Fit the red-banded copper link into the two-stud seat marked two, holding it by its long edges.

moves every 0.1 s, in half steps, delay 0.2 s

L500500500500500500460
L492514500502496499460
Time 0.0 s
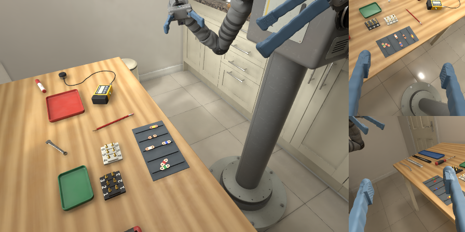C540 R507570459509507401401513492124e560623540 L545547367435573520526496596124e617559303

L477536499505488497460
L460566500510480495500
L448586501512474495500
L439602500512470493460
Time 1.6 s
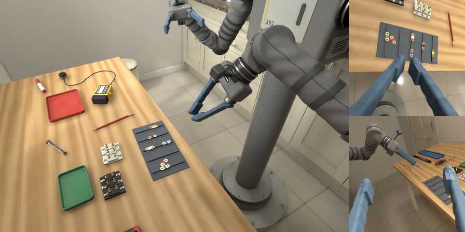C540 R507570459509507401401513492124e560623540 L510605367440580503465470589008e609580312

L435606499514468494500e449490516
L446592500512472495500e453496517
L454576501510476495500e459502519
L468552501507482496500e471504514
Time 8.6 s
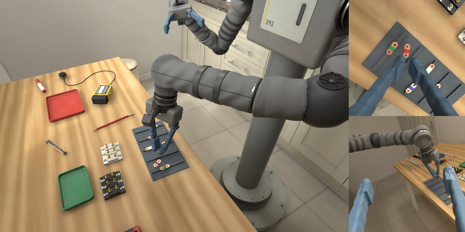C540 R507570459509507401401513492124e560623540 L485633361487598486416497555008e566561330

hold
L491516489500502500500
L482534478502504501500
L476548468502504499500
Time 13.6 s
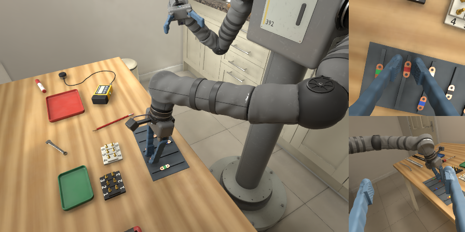C540 R507570459509507401401513492124e560623540 L478643361475596486451500587018e567565331

L501492504480500540500e503458484
L500492506480500538500e474412503
L501494502486500527500e465404512
L503496497e471426512
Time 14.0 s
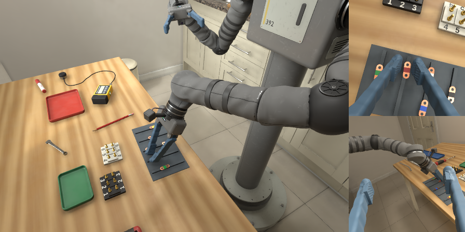C540 R507570459509507401401513492124e560623540 L478642361454585474451500587018e570563327

Le488466507
hold
L500500500500500500500
hold
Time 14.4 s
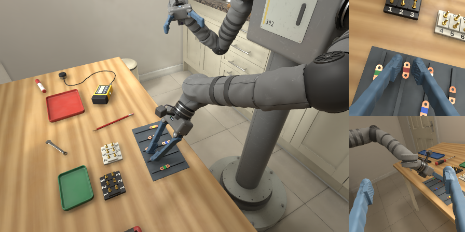C540 R507570459509507401401513492124e560623540 L479641361444577469451500587018e566551328

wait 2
L498506501
L498512501
L495516503e493504508
L498514501e493500508
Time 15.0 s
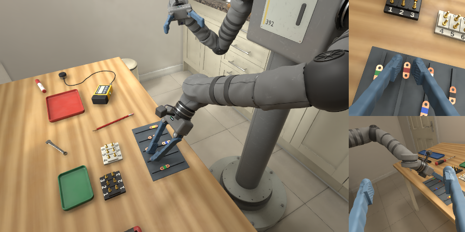C540 R507570459509507401401513492124e560623540 L479641361444577469451500587018e566551328

L498508501
hold
hold
hold
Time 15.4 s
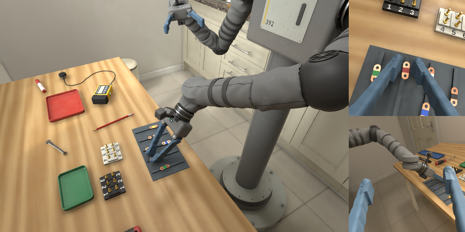C540 R507570459509507401401513492124e560623540 L478643362444577469451500587018e565552330

L500500500500500500493
hold
hold
hold
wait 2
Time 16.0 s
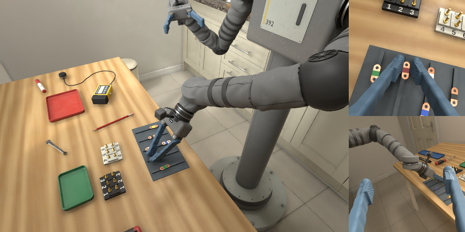C540 R507570459509507401401513492124e560623540 L478643362444577469451500587011e565552330

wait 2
L499482498
L494462494
L480440483
L464434473500502500500
L437448452500504500500
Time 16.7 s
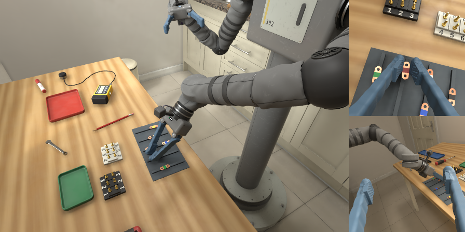C540 R507570459509507401401513492124e560623540 L478640361444577469451500587011e565550329

L414470432500506500500
L399488419500508500500e490510512
L395498418500508500500
L405502427499508502500
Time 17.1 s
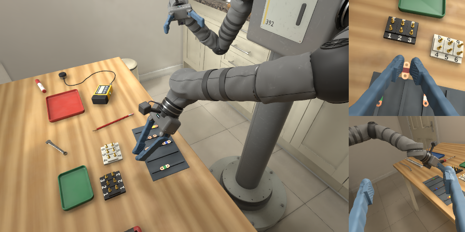C540 R507570459509507401401513492124e560623540 L467632353444577470453500588011e566546328

L419506438499506502500
L439514452
L458518466
L477518480
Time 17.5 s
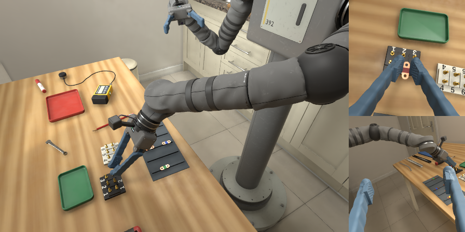C540 R507570459509507401401513492124e560623540 L452633341443577472456500590011e562550332

hold
hold
hold
hold
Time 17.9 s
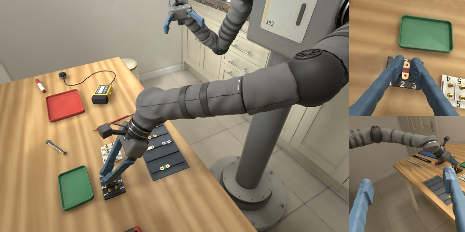C540 R507570459509507401401513492124e560623540 L448635337442577472457500590011e560553335

L500506500
L500510500500502500500
L500514500
L500512500
L500510500
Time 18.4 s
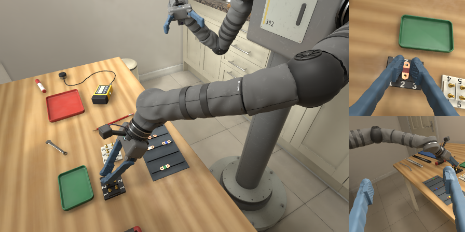C540 R507570459509507401401513492124e560623540 L448636337442577472457500590011e560554335

hold
L500502500
hold
hold
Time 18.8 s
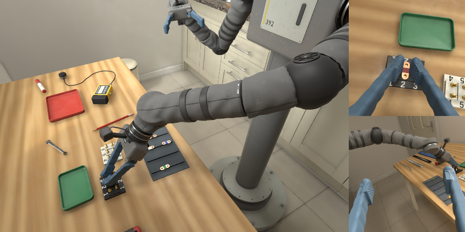C540 R507570459509507401401513492124e560623540 L448637337442577472457500590011e560555335

L502502501
L502504501
L502508501
L500510500
L500510500
L500510500
hold
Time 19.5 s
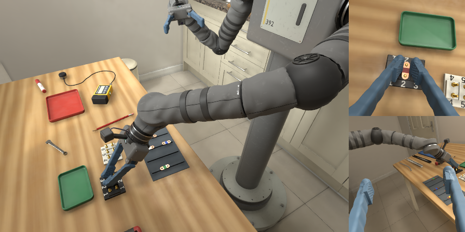C540 R507570459509507401401513492124e560623540 L448638337442577472457500590011e560556335

L500504500
hold
hold
L500500500500500500503
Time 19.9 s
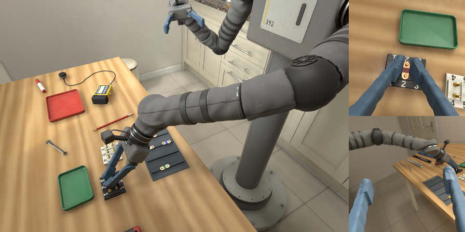C540 R507570459509507401401513492124e560623540 L448640337442577472457500590011e560557336

hold
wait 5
L500490500
L500480500
L500468500
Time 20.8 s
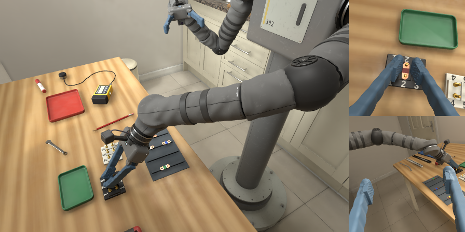C540 R507570459509507401401513492124e560623540 L448640337442577472457500590014e560557336

L500466500
L501472498
L500484500
hold
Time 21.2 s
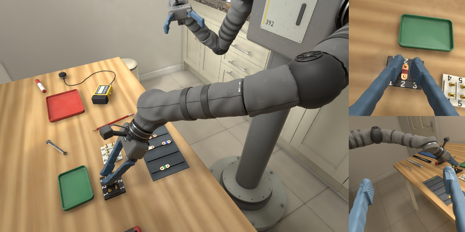C540 R507570459509507401401513492124e560623540 L448635337442576472457500590014e561554335

hold
L513482506500500500540
L528464513500500500540e515462477
L544442520500500500540
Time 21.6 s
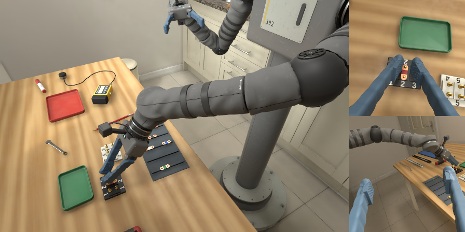C540 R507570459509507401401513492124e560623540 L448634337442577472457500590014e561553334

L551434524500500500540
L555432525501500498535
L551436524
L544446520
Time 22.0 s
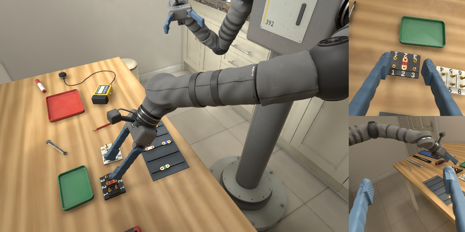C540 R507570459509507401401513492124e560623540 L455625341441576472457500590061e564546329

L535458517
L522474509
hold
hold
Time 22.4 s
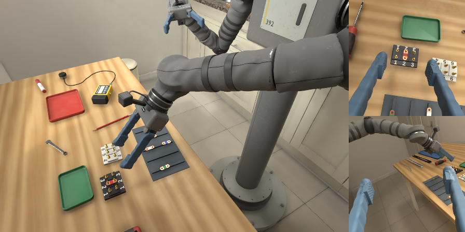C540 R507570459509507401401513492124e560623540 L462616344442577473458500591070e569538325

L500500500
hold
hold
hold
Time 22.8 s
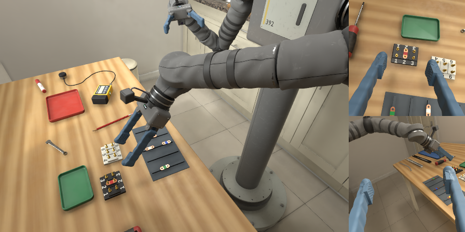C540 R507570459509507401401513492124e560623540 L463615344442577473457500591070e570537324

hold
hold
hold
hold
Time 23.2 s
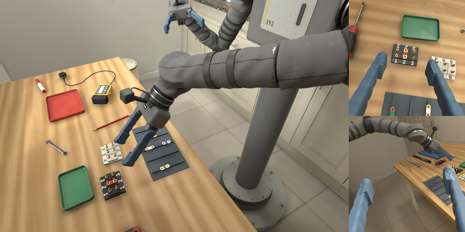C540 R507570459509507401401513492124e560623540 L463615344442577473457500591070e570537324

done
